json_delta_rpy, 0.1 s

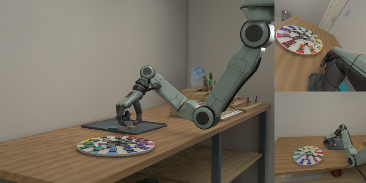R 595 164 39, -8 4 -100, 38 93 1, 17, tips 22 31 129, 23 81 131, 8 52 90, -13 48 80. Base. Camera -444 1566 364, 58 -81 -10, -82 -58 0

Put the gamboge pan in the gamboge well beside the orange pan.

{"arm": {"position": {"x": 12.4, "y": -17.5, "z": -2.1}, "rotation": {"roll": 0.1, "pitch": 0.6, "yaw": 2.1}, "grip": 0.15}}
